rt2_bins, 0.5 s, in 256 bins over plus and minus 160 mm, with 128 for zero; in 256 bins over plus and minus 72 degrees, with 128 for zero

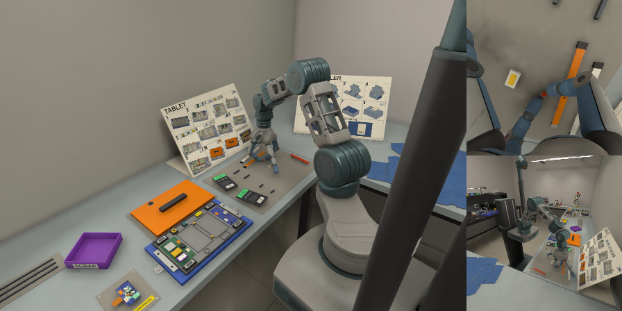R 592 -213 833, 0 0 -100, 94 -35 0, 160, tips 0 -126 136, 18 0 149, 0 125 137, -18 0 149. Base. Camera -138 514 1473, 68 -52 -52, -63 -78 -4

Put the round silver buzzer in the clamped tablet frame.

0 128 128 126 128 128 128 0 128 128 128 120 128 123 128 128 128 136 128 123 128 128 128
